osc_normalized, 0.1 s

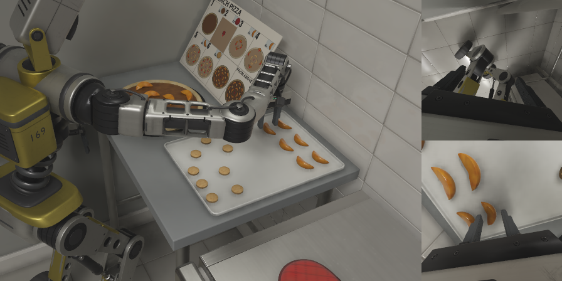R 497 -443 893, 0 0 -100, -80 61 0, 41. L 212 164 682, -6 -23 -97, 59 -79 16, 110. Base. Camera -603 -869 1722, 68 39 -62, 52 -85 4

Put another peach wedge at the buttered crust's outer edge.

[0.001, -0.003, -0.023, 0.000, 0.000, 0.000, 0.18, 0.000, 0.000, 0.000, 0.000, 0.000, 0.000, -1.00, 0.000, 0.000, 0.000]
